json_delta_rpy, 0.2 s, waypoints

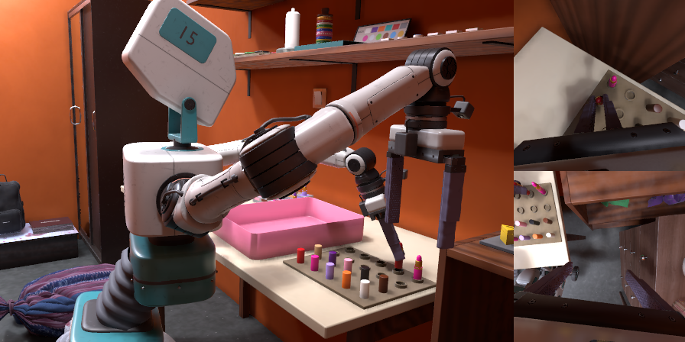R 389 -470 246, 0 0 -100, 0 -100 0, 128. L 604 -136 60, 35 -24 -91, -57 -82 0, 18. Base. Camera -87 -1075 463, 30 94 -17, 95 -30 2

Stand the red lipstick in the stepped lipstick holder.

{"right": {"position": {"x": -0.2, "y": 0.0, "z": 0.2}}, "left": {"position": {"x": -1.0, "y": 21.1, "z": 34.9}, "rotation": {"roll": 0.1, "pitch": -0.1, "yaw": 1.5}, "grip": 0.00}, "base": {"forward": -0.2, "left": 0.1, "turn_left": 0.0}}
